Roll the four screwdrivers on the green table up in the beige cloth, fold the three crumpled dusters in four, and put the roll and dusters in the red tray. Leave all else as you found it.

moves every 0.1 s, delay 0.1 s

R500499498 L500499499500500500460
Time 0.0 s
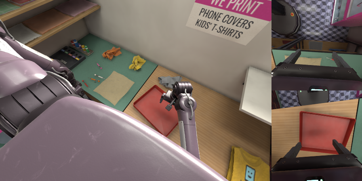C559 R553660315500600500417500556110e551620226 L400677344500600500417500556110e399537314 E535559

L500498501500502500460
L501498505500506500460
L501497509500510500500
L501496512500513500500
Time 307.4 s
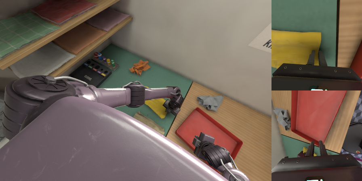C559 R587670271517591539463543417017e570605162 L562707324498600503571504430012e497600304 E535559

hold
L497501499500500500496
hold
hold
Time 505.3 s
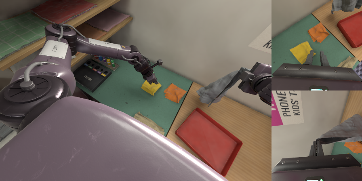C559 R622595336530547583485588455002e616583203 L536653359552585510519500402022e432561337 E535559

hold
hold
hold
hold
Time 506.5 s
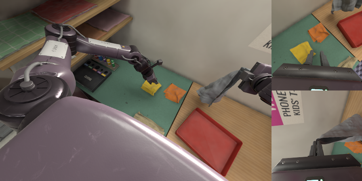C559 R622595336530547583485588456002e616583203 L536653359552585510519500402022e432561338 E535559

hold
hold
R493499498501498500500 L498499498500502497518
R486499496501497500500 L496498497500504494500
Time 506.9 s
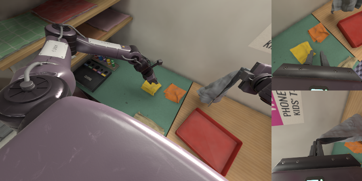C559 R622595336529547583485588456002e616583203 L536653359553584510519500402022e432561337 E535559

R479499494500496499500 L493498496499506491500
R474498493500494499500 L492498495499507488500
R473499493500494500500 L492498495499508488500
R474500494500494500500 L492497495499508488500
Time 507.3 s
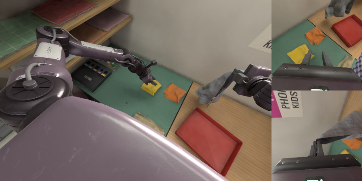C559 R613595333523546585488589455002e616583201 L533653357565576504509497400040e426562335 E535559

R474500494500494500500 L493498496499508488500
R474500493500494500500 L493499496500508488500
R474500493500494500500 L493498495500508488500
R473499493500494500500 L493497495499509487500
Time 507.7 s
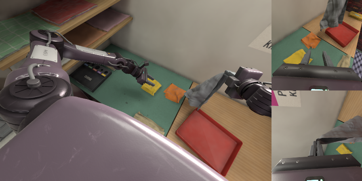C559 R601595331516547587492588454002e616583199 L530652356578563494496496400040e420563332 E535559

R473499493500494500500 L493497495499509487500
R474499493500494500500 L492498495499508488500
R474499493500494500500 L493498495499508488500
R474500493500494500500 L494497495499508488500
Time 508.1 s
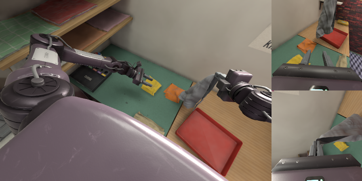C559 R589595328508547588497588453002e615584199 L527651354587547482482496402040e419566330 E535559

R474500493500494500500 L494497495499508488500
R475499493501495500500 L493498495499508489500
R481499495500496500500 L494499496499506492500
R488499496500497500500 L497498496500504494500
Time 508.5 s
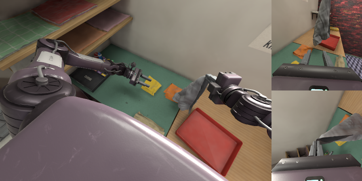C559 R578595326500547589500589453002e615585199 L524651353590531471470499405040e421570330 E535559

R495500497
hold
hold
hold
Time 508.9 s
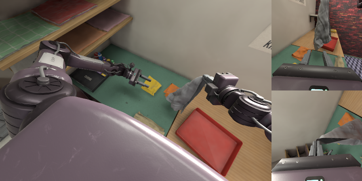C559 R576596325499547588501588453002e614586199 L523650352591527469467501406040e422572330 E535559

hold
hold
hold
R501499499 L501499500
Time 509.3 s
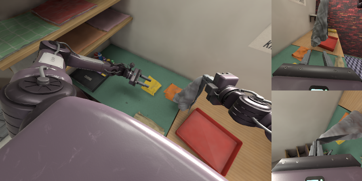C559 R576596325499547588501588453002e614586199 L523650352591528469467501405040e422572330 E535559

hold
hold
L500499498
hold
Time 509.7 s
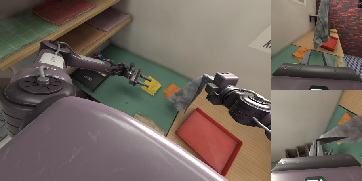C559 R576596326499547588501588453002e614586199 L524650353591528469467501405040e422572330 E535559

hold
hold
hold
hold
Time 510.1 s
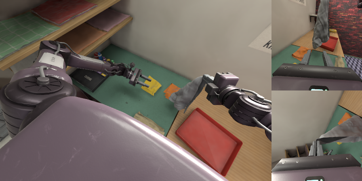C559 R576595326499547588501588453002e614586199 L524650353591528469467501405040e422572330 E535559

hold
hold
hold
hold
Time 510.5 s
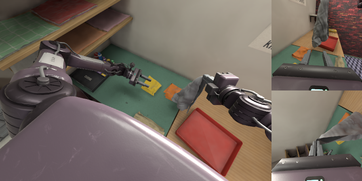C559 R576596326499547588501588453002e614586199 L524650353591528469467501405040e422572330 E535559

hold
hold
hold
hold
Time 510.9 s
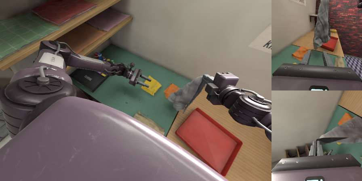C559 R576596325499547588501588453002e614586199 L524650353591528469467501405040e422572330 E535559

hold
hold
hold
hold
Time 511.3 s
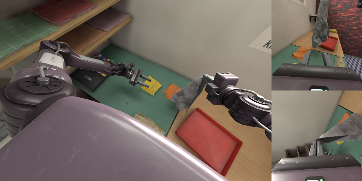C559 R576596325499547588501588453002e614586199 L524650353591528469467501405040e422572330 E535559

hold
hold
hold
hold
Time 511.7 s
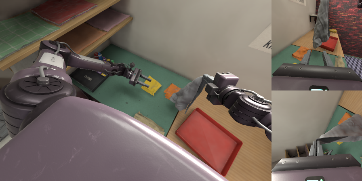C559 R576596325499547588501588453002e614586199 L524650353591528469467501405040e422572330 E535559

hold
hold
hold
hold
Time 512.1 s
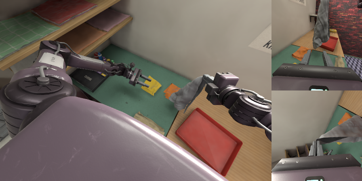C559 R576596325499547588501588453002e614586199 L524650353591528469467501405040e422572330 E535559

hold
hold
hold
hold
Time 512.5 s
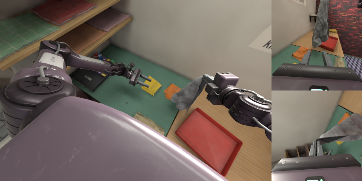C559 R576596325499547588501588453002e614586199 L524650353591528469467501405040e422572330 E535559

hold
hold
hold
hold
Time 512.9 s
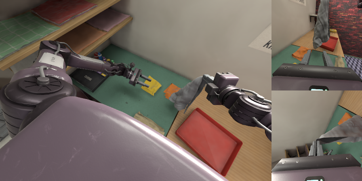C559 R576596325499547588501588453002e614586199 L524650353591528469467501405040e422572330 E535559

R500499500500501500500 L503500495500498500493
R501499502500503500500 L506500491500496499500
R503500504500505500500 L508500488500495499500
R503499505500505500500 L510501486500493499500
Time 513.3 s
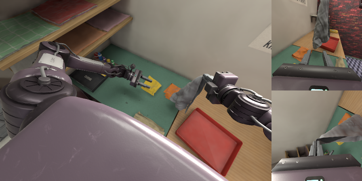C559 R577596327501547588500588453002e614586200 L526651350592527472471501404040e421572329 E535559

R503499505500506500500 L512501485500492499500
R503499505501506500500 L511501484500493499495
R504499506501506500500 L511501484500493499500
R504499506500506500500 L512501484500492499500
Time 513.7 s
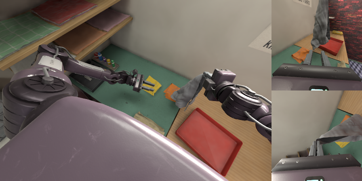C559 R578596330509546588495589454002e613589205 L531651344595526483482501402028e419574327 E535559

R504499505500505500500 L512501484500493499500
R503499505500505500500 L511501484500493499500
R504499505500506500500 L511501485500493499500
R504499505500506500500 L511502485500493499500
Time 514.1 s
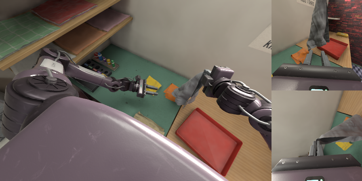C559 R580596333517547587491588454002e611591209 L536652338597524494493501400028e419577325 E535559

R503499506501506500500 L512502484500493499500
R503499506501506500500 L512501484500493499500e508510499
R503499505500505500500 L511501485500492499500
R504499505500505499500 L511501485500492499500
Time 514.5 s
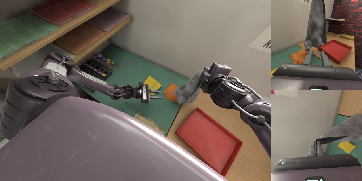C559 R582596336524547585487589455002e610592214 L541653332597523504504501400028e421582324 E535559

R504499505500506499500 L511501485500493499500
R503498505501506500500 L511501485500493499500
R503499506500505500500 L511501484500493499500
R504499505500505500500 L511501485501493499500
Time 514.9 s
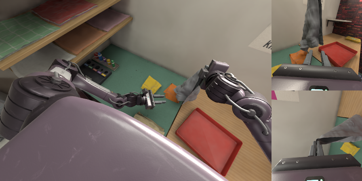C559 R583596339532546583484589457002e609592218 L546654325596521515516500401028e424587322 E535559

R502499503500504500500 L508501489500495499500
R501499502501503500500 L505501493500497500500
L502500496
hold
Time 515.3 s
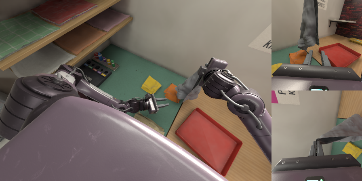C559 R584596341536546581481589458002e609591222 L550655321595521522522500403028e427593320 E535559

hold
hold
hold
hold
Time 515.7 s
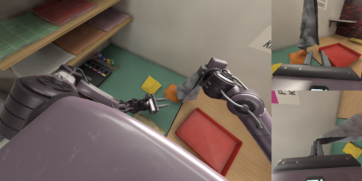C559 R584596341536546581481589458002e609590222 L550655321595521522522500403028e427593320 E535559

hold
hold
hold
hold
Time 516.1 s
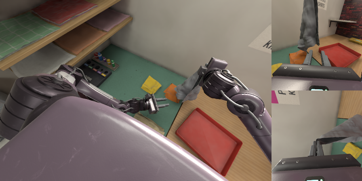C559 R584596341536546581481589458002e609590222 L550655322595521522522500403028e427593320 E535559

hold
hold
hold
hold
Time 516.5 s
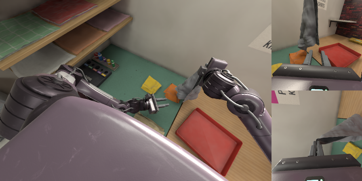C559 R584596341536546581481589458002e609590222 L550655322595521522522500403028e427593320 E535559

hold
hold
hold
hold
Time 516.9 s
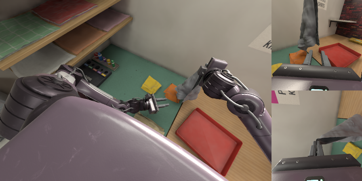C559 R584596341536546581481589458002e609590222 L550655322595521522522500403028e427593320 E535559

hold
hold
L505500499500499499496
L510500499
L515501498500499499500
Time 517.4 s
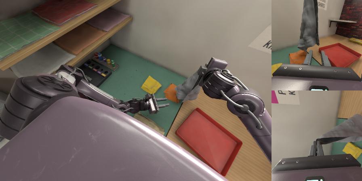C559 R584596341536546581481589458002e609590222 L550655322595520522523500403028e428594320 E535559

L519501498501498499500
L520502499501498499500
L520502499500498499500
L519502498
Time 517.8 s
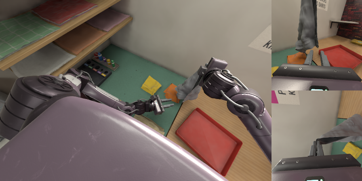C559 R584596341536546581481589458002e609590222 L558656322595519525525501403024e434598318 E535559

L518502498500499499500
L514501499501499499500
L508500499
L503499500500499500500
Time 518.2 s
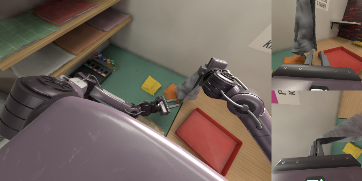C559 R584596341536546581481589458002e609590222 L566657321595517527527500404024e440602317 E535559

hold
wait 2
R500499499
L499500498
hold
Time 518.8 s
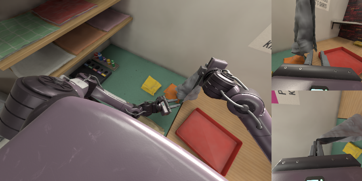C559 R584596341536546581481589458002e609590222 L567657322595517527528500404024e441603317 E535559

hold
hold
L501500500
L504501501
L507501501
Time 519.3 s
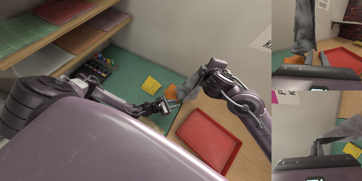C559 R584596341536546581481589458002e609591222 L567657322595517527528500404024e441603316 E535559

L508502501
L508502502
L508502502
L508502502
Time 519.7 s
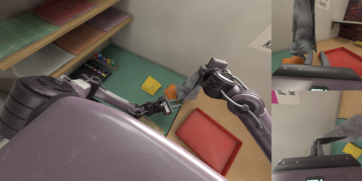C559 R584596341536546581481589458002e609590222 L571659323595517527528500404024e444604316 E535559

L507502502
L508502502
L508502502
L508502502
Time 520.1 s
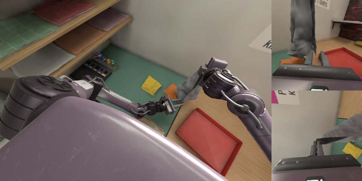C559 R584596341536546581481589458002e609590222 L574660324595517527528500404024e448605316 E535559

L508502502
L508502502
L507502501
L505501501
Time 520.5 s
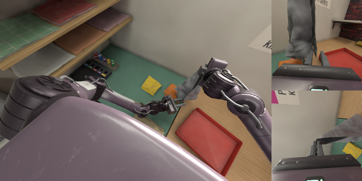C559 R584596341536546581481589458002e609590222 L578661325595517527528500404024e451606315 E535559

L503500501
hold
hold
hold
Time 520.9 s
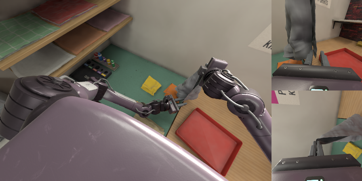C559 R584596341536546581481589458002e609590222 L580662326595517527528500404024e453606314 E535559

hold
hold
L499499499500500500496
hold
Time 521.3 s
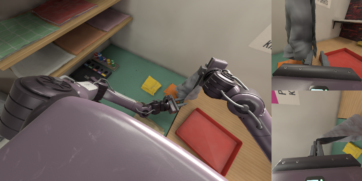C559 R584596341536546581481589458002e609590222 L580662326595517527528500404024e453606315 E535559

hold
hold
hold
L500500499500500500496
hold
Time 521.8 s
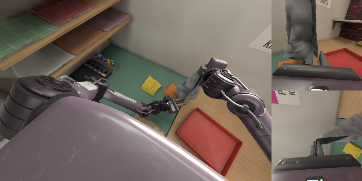C559 R584596341536546581481589458002e609590222 L580662326595517527528500404020e453606315 E535559

L499499499500500500496
hold
L499499499500500500497
hold
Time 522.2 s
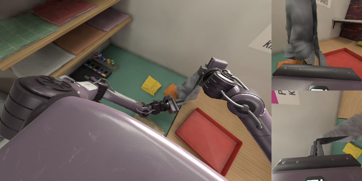C559 R584596341536546581481589458002e609590222 L580662326595518527528500404012e453606315 E535559

L500499499501500499497
hold
L499500499500500500497
hold
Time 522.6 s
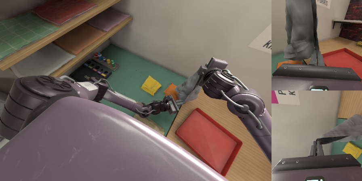C559 R584596341536546581481589458002e609590222 L580662326595517527528501404002e453607314 E535559

hold
L499499500500500500505
hold
hold
